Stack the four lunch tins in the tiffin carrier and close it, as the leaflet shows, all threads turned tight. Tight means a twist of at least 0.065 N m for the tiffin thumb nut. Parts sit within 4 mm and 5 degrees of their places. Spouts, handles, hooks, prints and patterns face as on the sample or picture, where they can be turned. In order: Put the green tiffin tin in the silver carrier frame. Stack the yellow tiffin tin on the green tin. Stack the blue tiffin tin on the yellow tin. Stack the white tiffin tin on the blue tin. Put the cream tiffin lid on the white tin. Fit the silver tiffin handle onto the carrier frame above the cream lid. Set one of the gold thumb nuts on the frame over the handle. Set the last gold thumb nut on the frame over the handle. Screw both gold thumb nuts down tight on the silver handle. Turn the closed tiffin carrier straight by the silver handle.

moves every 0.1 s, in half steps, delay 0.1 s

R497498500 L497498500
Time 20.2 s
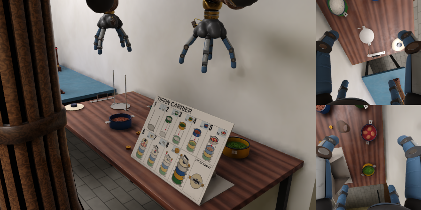C520 R555562554498600506597503474195t500390679i609500679m500609679r391500679e554490446 L440561650504600501455503411196t500610679i610500679m500390679r390500679e446498545

hold
L497498500
L497496502502498499500
L498492507502496499500e498502507
L497488510502494499500e494504509
L496486511503494498500e494502509
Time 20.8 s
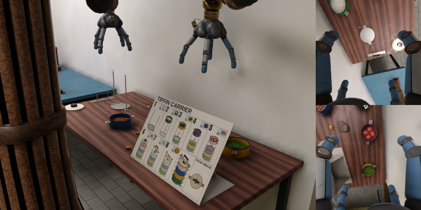C520 R555562554498600506597503474195t500390679i609500679m500609679r391500679e554490446 L440560651504600502457504410196t500610679i610500679m500390679r390500679e445498546

L497482512505494496500e494502509
L498480514505492496500e493504510
L499476516505490496500e491504512
L500474517505488496500e490506513
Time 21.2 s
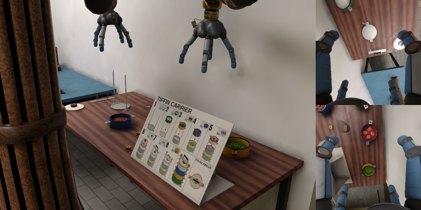C520 R555562554498600506597503474195t500390679i609500679m500609679r391500679e554490446 L440556655506600506464508407196t500610679i610500679m500390679r390500679e443500547

L500472520506488495500e490506513
L500470520506488495500e488508514
L501466519506486495500e487508512
L504464519508486494500e485508514
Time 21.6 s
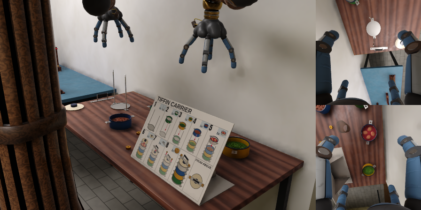C520 R555562554498600506597503474195t500390679i609500679m500609679r391500679e554490446 L442549660508599511473513405196t500610679i610500679m500390679r390500679e440502550

L504462519507486492500e484510515
L506462515507486492500e482510516
L508460514507484492500e482510513
L510458513507484490500e481510514
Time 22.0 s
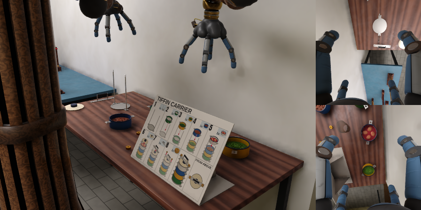C520 R555562554498600506597503474195t500390679i609500679m500609679r391500679e554490446 L444541664511598518486519403196t500610679i610500679m500390679r390500679e437504552

L513458510507486490500e479512515
L516458508504484489500e478512517
L517460502504484489500e476514515
L519460499504486489500e475514513
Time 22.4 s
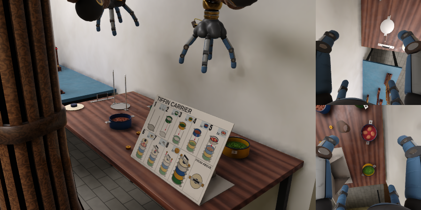C520 R555562554498600506597503474195t500390679i609500679m500609679r391500679e554490446 L447533666515596523498523403196t500610679i610500679m500390679r390500679e433506554

L521460495503486488500e474514512
L523462491503488488500e474514512
L525468487502490489500e471514511
L525470484503492490500e471514511
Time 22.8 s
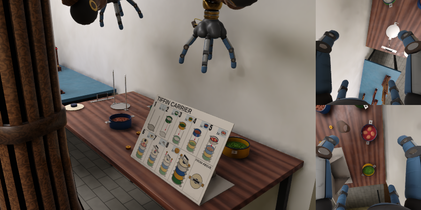C520 R555562554498600506597503474195t500390679i609500679m500609679r391500679e554490446 L454523664521594528511526404196t500610679i610500679m500390679r390500679e425511556

L524476482501496492500e470514510
L524482482502502493500e468516511
L521488485505508496500e466516511
L519494489507512500500e466516511
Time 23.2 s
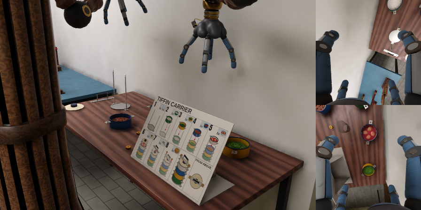C520 R555562554498600506597503474195t500390679i609500679m500609679r391500679e554490446 L460519661524592530513527405196t500610679i610500679m500390679r390500679e420514558

L517500492511518502500e463514510
L515506494512526503500e462514509
L514514495513530508500e462514509
L512522496514532509500e460514507
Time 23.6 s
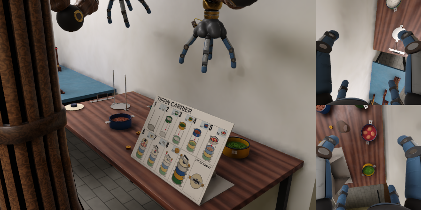C520 R555562554498600506597503474195t500390679i609500679m500609679r391500679e554490446 L464521659526591534493536407196t500610679i610500679m500390679r390500679e409518560

L514526495514536509500e459514505
L514530489513538510500e460514503
L515536484513538510500e460514500
L516542478513538510500e459514495
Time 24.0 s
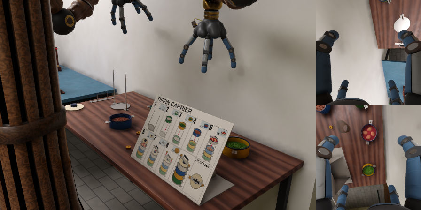C520 R555562554498600506597503474195t500390679i609500679m500609679r391500679e554490446 L469528657528589535465544417196t500610679i610500679m500390679r390500679e400522560

L517546472510538510500e461514491
L518550467509538508500e463514490
L519552461509538508500e463514487
L519550459508538507500e466512488
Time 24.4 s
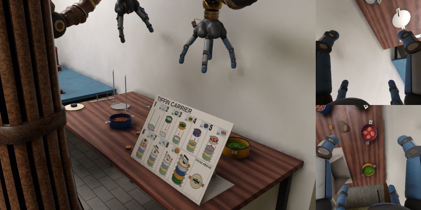C520 R555562554498600506597503474195t500390679i609500679m500609679r391500679e554490446 L473539650530589534439545435196t500610679i610500679m500390679r390500679e391525557

L519544459506536505500e470508490
L517536465506532505500e474506492
L514528475507528502500e479504498
L509516486508524501500e481502504
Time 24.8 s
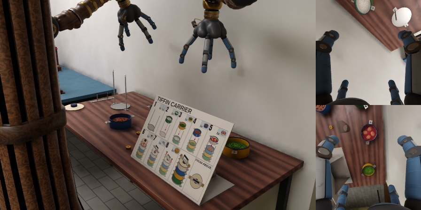C520 R555562554498600506597503474195t500390679i609500679m500609679r391500679e554490446 L478547642535589531423546455196t500610679i610500679m500390679r390500679e385527554

L504508495508522501500e483500510
L501500504508518501500e484498515
L498496511509516498500e484496519
L495492516510514500500e484496522
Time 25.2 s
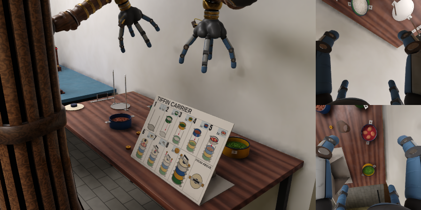C520 R555562554498600506597503474195t500390679i609500679m500609679r391500679e554490446 L480548643538587531417547470196t500610679i610500679m500390679r390500679e381527556

L490490520510512500500e483494525
L489488523510510500500e482494526
L485490524510510503500e481494524
L483494520510510503500e478494524
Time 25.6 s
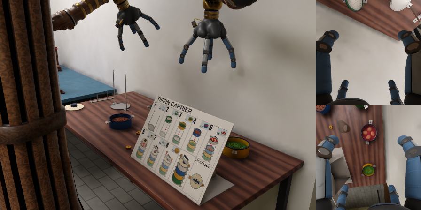C520 R555562554498600506597503474195t500390679i609500679m500609679r391500679e554490446 L478546648540585535414548481196t500610679i610500679m500390679r390500679e376526560

L481496519510510503500e477494522
L479500518508510504500e475494521
L478502517508510504500e475492521
L478504517508510504500e471494519
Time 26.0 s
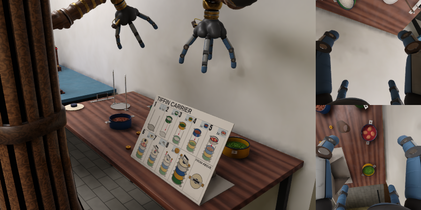C520 R555562554498600506597503474195t500390679i609500679m500609679r391500679e554490446 L474546652540584537412546491196t500610679i610500679m500390679r390500679e371525563

L475504513508510504500e471494519
L474506512506510505500e470494517
L473510510506510505500e471492514
L472512509506510505500e470494513
